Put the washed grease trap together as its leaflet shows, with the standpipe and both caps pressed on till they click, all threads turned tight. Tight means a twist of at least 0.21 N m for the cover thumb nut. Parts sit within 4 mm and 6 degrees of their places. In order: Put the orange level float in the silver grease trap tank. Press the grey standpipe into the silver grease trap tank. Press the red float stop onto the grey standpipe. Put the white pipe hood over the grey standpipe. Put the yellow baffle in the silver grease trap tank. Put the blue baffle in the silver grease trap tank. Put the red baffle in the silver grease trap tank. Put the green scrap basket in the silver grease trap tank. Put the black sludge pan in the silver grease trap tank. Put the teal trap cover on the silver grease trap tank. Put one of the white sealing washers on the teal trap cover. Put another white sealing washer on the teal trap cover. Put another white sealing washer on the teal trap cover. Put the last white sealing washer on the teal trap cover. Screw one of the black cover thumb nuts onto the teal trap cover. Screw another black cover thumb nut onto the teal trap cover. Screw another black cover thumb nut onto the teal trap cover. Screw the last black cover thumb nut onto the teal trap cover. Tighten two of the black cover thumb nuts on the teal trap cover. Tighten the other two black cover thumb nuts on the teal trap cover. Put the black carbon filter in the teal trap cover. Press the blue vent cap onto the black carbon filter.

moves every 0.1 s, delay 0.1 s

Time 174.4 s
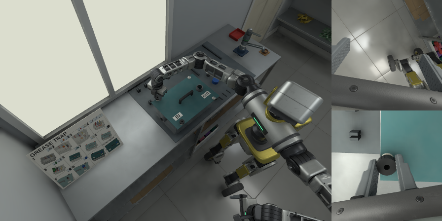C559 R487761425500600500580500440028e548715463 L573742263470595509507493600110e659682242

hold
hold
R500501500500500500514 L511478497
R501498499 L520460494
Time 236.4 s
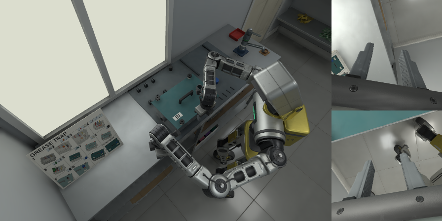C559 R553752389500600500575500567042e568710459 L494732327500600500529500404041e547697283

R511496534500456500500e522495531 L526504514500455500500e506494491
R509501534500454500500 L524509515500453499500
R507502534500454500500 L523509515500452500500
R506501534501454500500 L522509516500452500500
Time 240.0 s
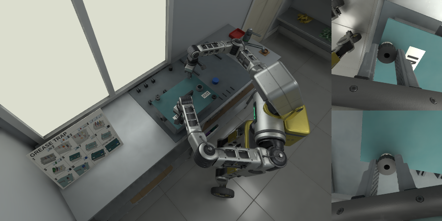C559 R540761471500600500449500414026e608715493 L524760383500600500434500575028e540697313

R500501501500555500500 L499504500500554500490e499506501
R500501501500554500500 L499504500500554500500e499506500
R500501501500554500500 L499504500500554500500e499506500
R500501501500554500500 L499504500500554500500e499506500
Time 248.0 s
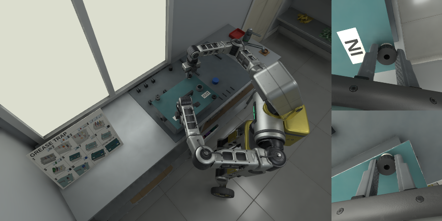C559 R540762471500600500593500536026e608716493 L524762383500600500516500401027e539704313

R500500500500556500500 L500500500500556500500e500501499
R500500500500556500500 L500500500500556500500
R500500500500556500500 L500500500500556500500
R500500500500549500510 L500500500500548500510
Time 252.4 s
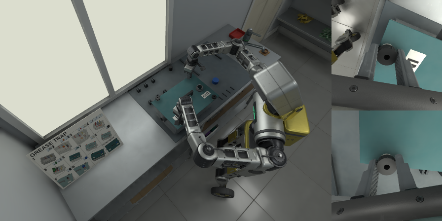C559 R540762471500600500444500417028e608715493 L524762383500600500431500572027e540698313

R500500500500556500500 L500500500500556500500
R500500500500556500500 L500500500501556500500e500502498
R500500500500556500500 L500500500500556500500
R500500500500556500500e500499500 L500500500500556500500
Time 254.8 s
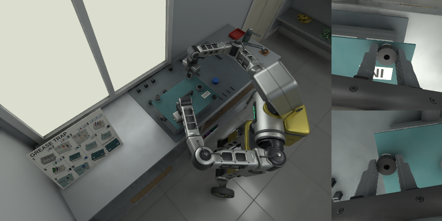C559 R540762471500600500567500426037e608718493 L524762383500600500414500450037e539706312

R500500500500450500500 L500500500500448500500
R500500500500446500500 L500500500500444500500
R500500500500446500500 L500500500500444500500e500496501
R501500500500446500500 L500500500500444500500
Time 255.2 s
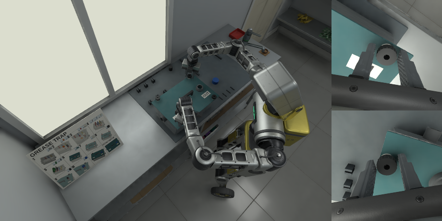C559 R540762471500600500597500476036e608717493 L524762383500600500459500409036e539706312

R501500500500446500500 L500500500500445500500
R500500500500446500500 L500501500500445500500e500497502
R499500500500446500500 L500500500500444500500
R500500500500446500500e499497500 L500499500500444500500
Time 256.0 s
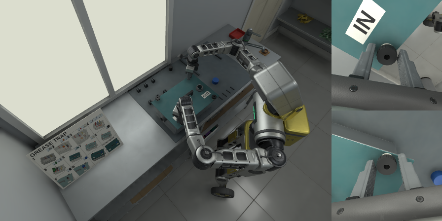C559 R540762471500600500520500598036e608716493 L524762383500600500595500467036e539703312

R500500500500446500500 L500500500500444499500
R500500500500446500500 L500500500500444500500e501496499
R500500500500446500500e499498500 L500500500500444500500
R500500500500445500500 L500500500500444500500
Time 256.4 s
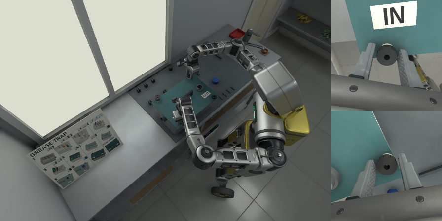C559 R540762471500600500443500582036e608716493 L524762383500600500588500548036e540702313

R500499501500446500500 L500500500500444500500
R500500500500446500500 L501501500500445500500e500497501
R500500500500446501500 L500500500500445500500
R500500500500446501500 L500500500500444500500e501494500
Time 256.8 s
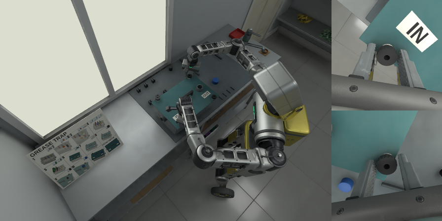C559 R540762471501600500401501515036e608715493 L524762383500600500524500597036e540701313

R500500500500446500500 L500500500500444500500
R500500500501446500500 L500499500500444500500
R500500500500446500500 L500500500501444500500e501494499
R500500500500446500500 L500500500500444500500
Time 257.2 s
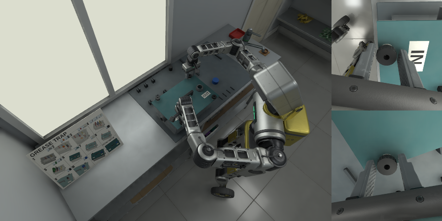C559 R540762471500600500421500439036e608716493 L524762383500600500444500583036e540699313

R500500500500446500500e502496501 L500500500500445500500
R500500500500453500484 L500500500500452500484
R500500500500490500500 L500500500500490500500
R500500500500530500500 L500500500500532500500
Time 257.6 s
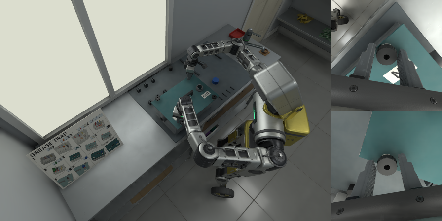C559 R540762471500600500485500401028e608715493 L524762383500600500402500519028e540697313

R500500500500550500500 L500500500500552500500e500502499
R500500500500554500500 L500500500500555500500
R500500500500554500500 L500500500500555500490
R500500500500554500490e500499500 L499500500500556500500
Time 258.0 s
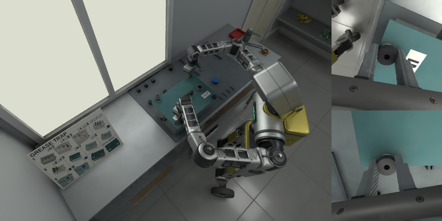C559 R540762471500600500432500426026e608716493 L524762383500600500431500572027e540698313

R500500501500553500500 L499500500500556500500
R500500501500553500500 L499500500500555500500e500502498
R500500501500554500500 L499500500500555500500
R500500501500554500500 L499500500500556500500
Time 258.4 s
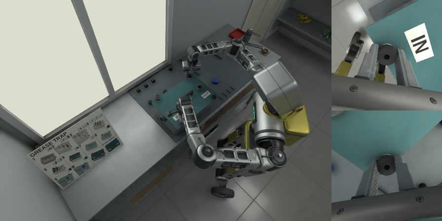C559 R540762471500600500400500497026e608716493 L524762383500600500507500600027e540700313

R500500501500554500500e500499500 L499500500500556500500
R500500501500554500500 L499500500500555500500
R500500501500554500500 L500500500500555500500e500501500
R501500500500554500500 L500500500500556500500
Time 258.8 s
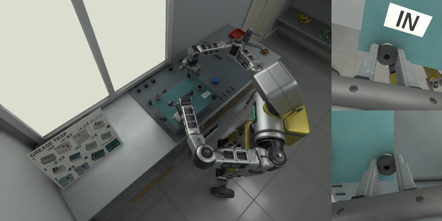C559 R540762471500600500428500570026e608716493 L524762383500600500578500563027e540702313

R501500500500553500500e502498501 L500500500500556500500
R501500500500553500500 L500500500500555500500
R501500500500554500500 L500500501500555500500e500501500
R501500500500554500500 L500500501500556500500
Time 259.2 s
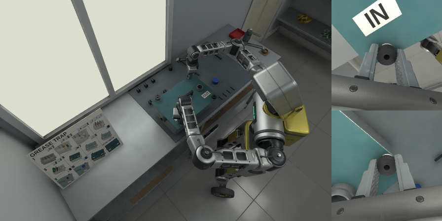C559 R540762471500600500500500600026e608716493 L524762383500600500599500485027e539703312

R501500500500553500500 L500500500500556500500
R501500500500554500500 L500500500500556500500e500501499
R500500500500555499500 L500500500500556500500
R500500500500555500500 L500500500500557500500
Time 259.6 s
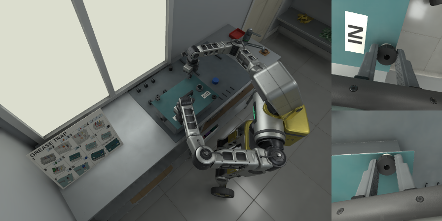C559 R540762471500600500571500571026e608716493 L524762383500600500557500418027e539704312

R500500500500556500500 L500500500500557500500
R500500500500553500500 L500500500500552500490e500501500
R500500501500535500490 L500500500500534500490
R500500500500514500490 L501500500500514500490
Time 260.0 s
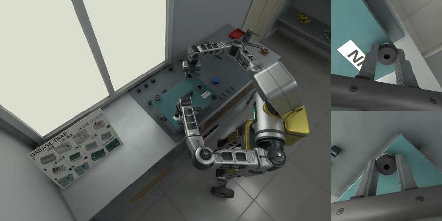C559 R540762471500600500600500502029e608717493 L524762383500600500481500402026e539705312

R500500500500504500490
hold
hold
hold
hold
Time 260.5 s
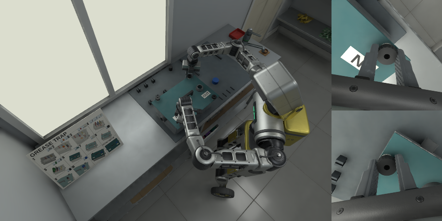C559 R540762471500600500599500490028e608717493 L523762383500600500471500404026e539705312

R500500500500516500500
R500500500500529500500e502497501
R500500499500522500500
R500500499500508500500
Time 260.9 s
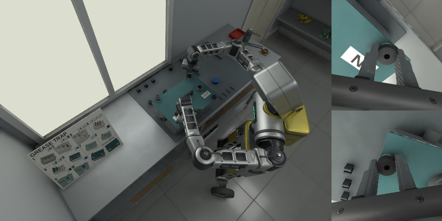C559 R540762471500600500594500465026e608717493 L523762383500600500471500404026e539705312

hold
hold
R500500500500501500516 L501500500500502500515
hold
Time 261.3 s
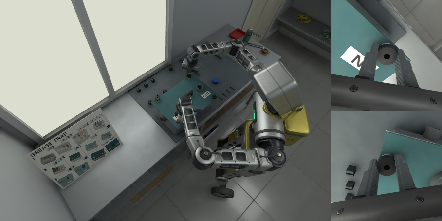C559 R540762471500600500593500463026e608717493 L523762383500600500471500404028e539705312

hold
hold
R499489502500499500500 L501487496500499500500
R496469507501496500500 L503464489501498500500
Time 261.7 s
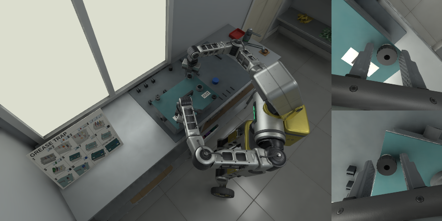C559 R540762471500600500593500463042e608717493 L524762383500600500469500405041e539705312

R489470520505487499509 L506454474503494501508
R479494539510475498500 L511463456504490501500e509482451
R473519550512468498500 L514478444505487501500e516489436
R472534551513467499500 L516488439505485502500
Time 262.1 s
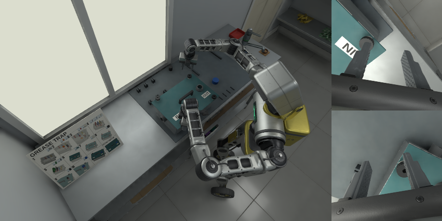C559 R533755483501600510599500488051e603714491 L527746369498600505480504402049e541698299

R472541549513468501500 L517493437505484502500
R472543548512468503500 L517495436505485502500
R473541546511470504500 L516496436505485503500
R474538542510473505500 L516495436504485503500
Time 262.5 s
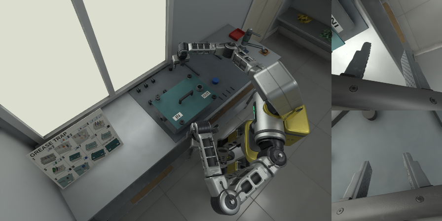C559 R521772504491596525594500535051e599718489 L534742342492599512501512401049e554699270

R477533537509476505500 L517495435504485503500
R481528531508479505500 L516495436504485503500
R486520522505485504500 L516496437504486504500
R493510511502493503500 L515496438503486504500
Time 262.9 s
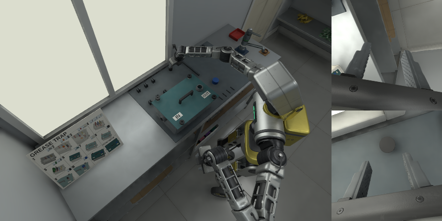C559 R512785519476592530577499563051e595724486 L541740314483597516522520405049e581705247

R498503503501498502500 L514500443502487504500e570517485
Re501497502 L512509450502489503500e560518492
R499501500 L508512465502492502500
R499500500500500500500 L503507484
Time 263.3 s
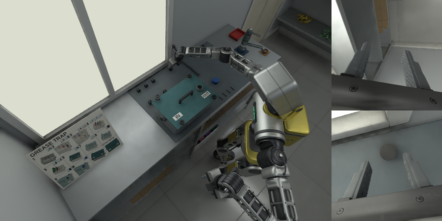C559 R511786520473591530575500566051e595725485 L547741292475595517537526411049e611712239

L501502497
L500500501499500500500
hold
hold
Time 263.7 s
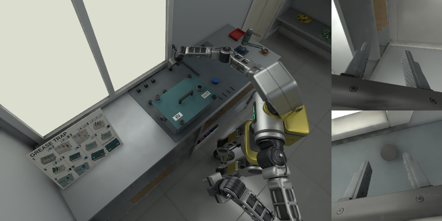C559 R511787520473591530575500566051e595724485 L548742290474595516539526412049e617713239

R499510504
R497520508
R496521508
R496516506
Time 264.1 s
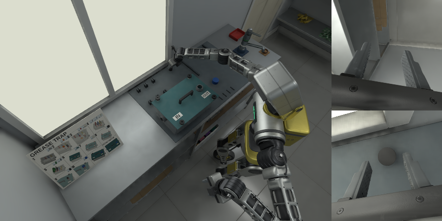C559 R510792522473592530575500566051e593726483 L548742290474595516539526411049e617713239

R497510503
R498504502
hold
hold
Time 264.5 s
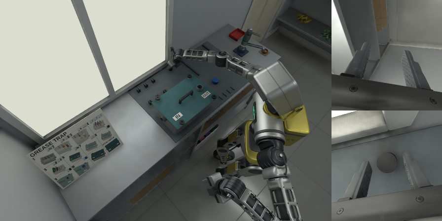C559 R509796524473591530575500566051e589729480 L548742290474595516539526411049e617713239

R500500500500500500475
hold
hold
R500500500500500500493
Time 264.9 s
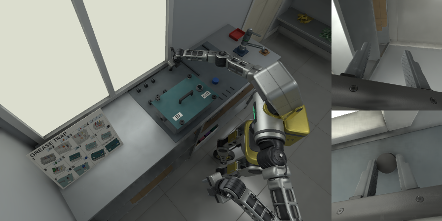C559 R509795524473591530575500566030e589728480 L548742290474595516539526411049e617713239

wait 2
R502477499
R505454497
R513441493500501500500
R521442487500502500500
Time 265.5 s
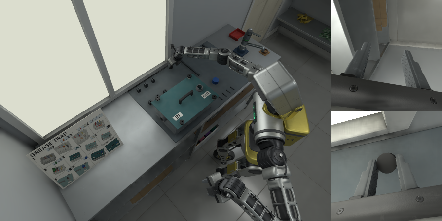C559 R510786523473591530575500566030e593724484 L548742290474595516539526411049e617713239

R530447479500503500500e538478522
R538454472500504500500e539481519
R542463465499504499500e540484515
R543470460499505499500
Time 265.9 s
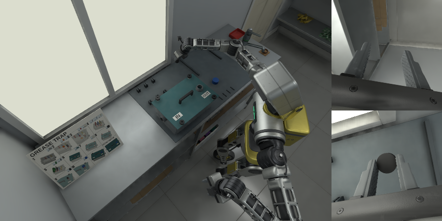C559 R522763515474591532578500563030e609715493 L548742290474595516539526411049e617713239

R542477454499505499500
R540481450499506499500
R536484445499506499500
R531486442499506500500
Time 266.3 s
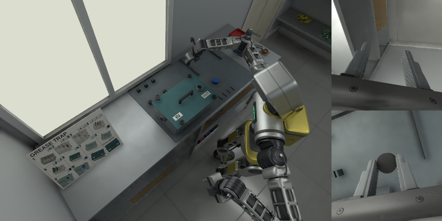C559 R540752496476591534582500557030e622711497 L548742290474595516539526411049e617713239

R525487439500505500500
R520488438499505499500
R515488441499505499500e463495492
R510490445499505499500e460487488 Le500499500
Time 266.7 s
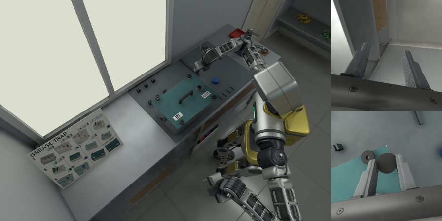C559 R552746470479591536586500550030e618711496 L548742290474595516539526411049e617713239

R506497452500504499500e462484487
R503503461500503499500e468483486
R501504476e482488492
Re495491497
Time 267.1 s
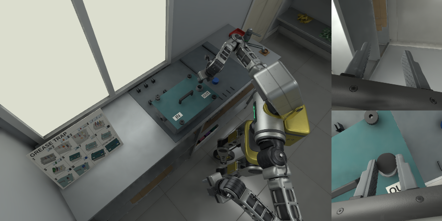C559 R555744450482591537589499545030e602705491 L548743289474595516539526411049e617713239

R500500498499500500500
L500500500
hold
hold
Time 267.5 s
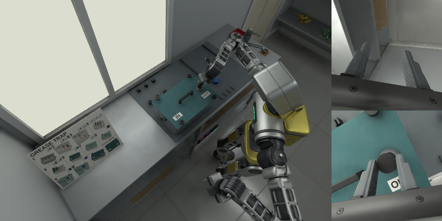C559 R555744448482591536590500545030e601702490 L548742290474595516539526411049e617713239

R500505500
R500510500e501499500
R500514501e502497500
R500514500
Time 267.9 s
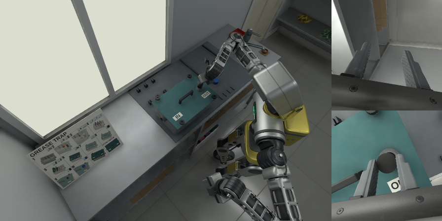C559 R555747448482591536589500545030e601702490 L548743289474595516539526411049e617713239

R500514500
R500512500
R500507500
hold
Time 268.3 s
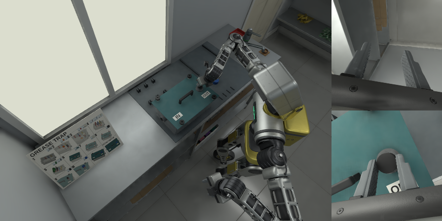C559 R555753448482591536589500545030e601704490 L548742289474595516539526411049e617713239

hold
hold
R500508500
R500515500
R500512500
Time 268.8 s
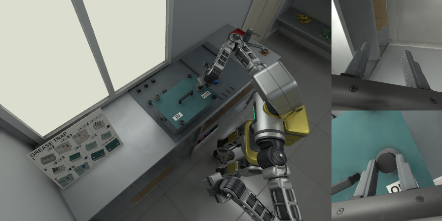C559 R555754448482591536589500545030e601704490 L548742289474595516539526411049e617713239

R500504500500500500515
R500501500
hold
hold
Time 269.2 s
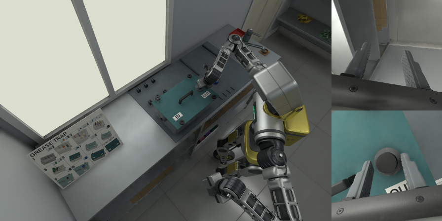C559 R555757448482591536589500545045e601706490 L548742289474595516539526411049e617713239

R501497501
R504480505499500500500
R510466512497500499524
R523478526494500497500
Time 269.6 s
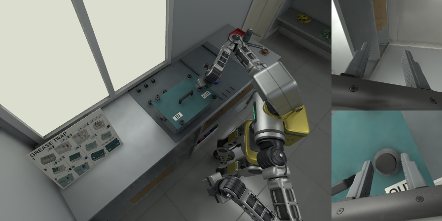C559 R556754449482592536589500545045e602705491 L548743289474595516539526411049e617713239

R534500540491500495500
R540518546489500494500
R540526545489500495500
R539530544490500495500
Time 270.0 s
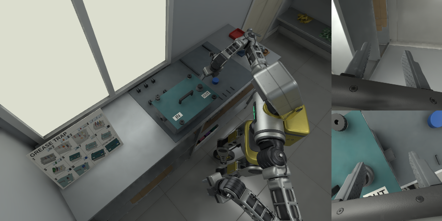C559 R568751464488596524589500545069e629707497 L548742290474595516539526411049e617713239

R538531544491500495500
R536534542491500495500e553507486 Le500500501
R534538539491500495500
R527542532493500496500
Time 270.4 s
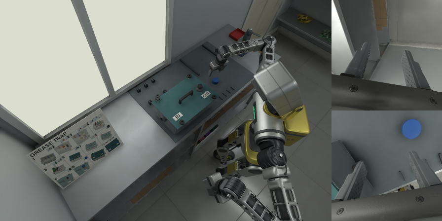C559 R585765482495599509589500545069e658711494 L548742289474595516539526412049e617713239

R521544523495500497500
R512541514497500498500
R506535508
R502521503
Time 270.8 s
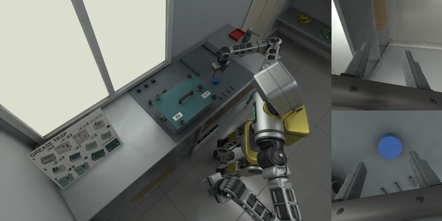C559 R594784493500600500589500545069e664710491 L548742289474595516539526411049e617713239

R501508500500500500500
hold
hold
hold
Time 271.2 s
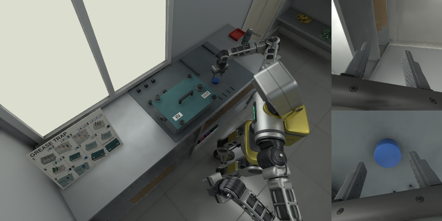C559 R595789493500600500589500545069e663710492 L548742289474595516539526411049e617713239

hold
R501512500
R502525500e493502502
R501528500e491503503
R500523499
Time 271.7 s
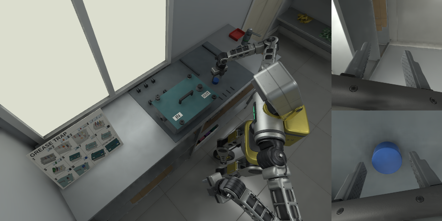C559 R595796493500600500589500545069e661710492 L548743289474595516539526411049e617713239

R500514499
R500506500
hold
hold
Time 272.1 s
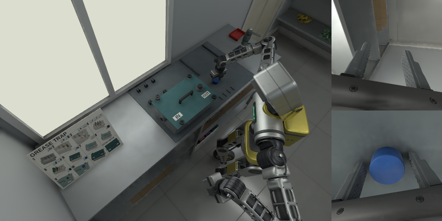C559 R595801493500600500589500545069e658711493 L548742289474595516539526411049e616714239

R500500500500500500470
hold
hold
hold
hold
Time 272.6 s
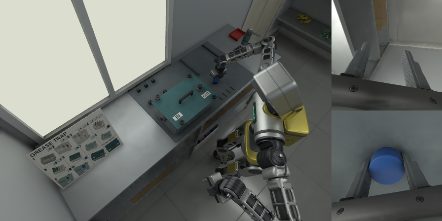C559 R595801493500600500589500545048e658711493 L548742289474595516539526411049e616714239

hold
R498476498
R495453494
R488443486
R480444477
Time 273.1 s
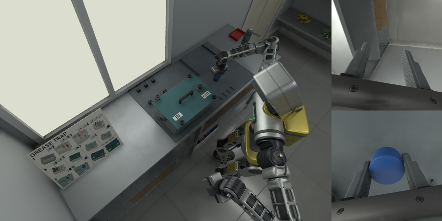C559 R594788492500600500590500545048e662710492 L548742289474595516539526411049e616714239

R473448469
R468454464
R465458460
R464460459
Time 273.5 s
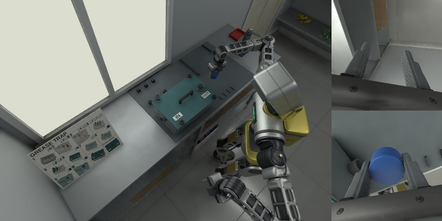C559 R582767478500600500589500545048e654710495 L548742289474595516539526411049e616714239

R463462458e443491506
R464463459e442485501
R466466461e444482496
R469472464
